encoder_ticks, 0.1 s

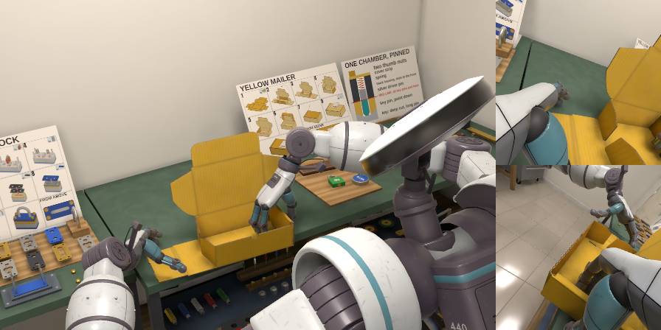R joints 107 38 -76 97 98 -71 -35, 715 -40 907, -1 -10 -99, 0 99 -10, 56, tips 21 20 153, 30 96 154, 6 97 154. L joints 58 55 -22 101 94 -53 35, 749 263 911, -9 -83 -56, -99 4 10, 119, tips 22 44 130, 30 -160 130, 6 -160 131. Torso joints 379. Base. Camera -561 690 1849, 80 -40 -45, -47 -88 -5
3270,2484,1185,3154,3160,1240,1653,56,21,20,153,30,96,154,6,97,154,2705,2673,1803,3197,3114,1443,2446,119,22,44,130,30,-160,130,6,-160,131,379,0,0,2048

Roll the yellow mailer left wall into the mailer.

3272,2482,1180,3154,3153,1236,1657,57,21,20,153,30,99,155,6,97,155,2677,2686,1812,3220,3112,1461,2451,119,22,44,130,30,-160,130,6,-160,132,379,0,0,2048
